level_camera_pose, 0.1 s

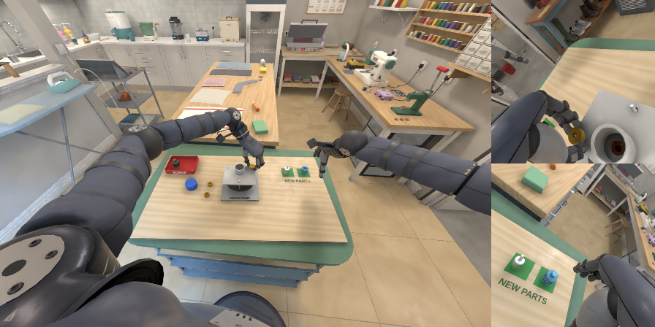R 301 484 467, 0 100 0, 14 0 99, 96, tips 15 -12 123, 21 106 124, 4 106 125, -13 107 122, -28 104 102. L 28 518 491, -1 100 1, -86 -1 51, 16, tips 15 -32 123, 24 -63 125, 6 -63 125, -10 -40 62, -21 -40 55. Base. Head 22 46. Camera 652, 0 72 70, 100 0 0
R575621367500600500514500599096t500500500i500500500m500500500r500500500l500500500 L507630373499600501414499551016t500500500i500500500m500500500r500500500l500500500 B500500500 E500500

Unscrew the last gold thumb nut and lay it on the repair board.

L507629373499600500400499508000t502480493i498511497m500511496r500500497l500500498
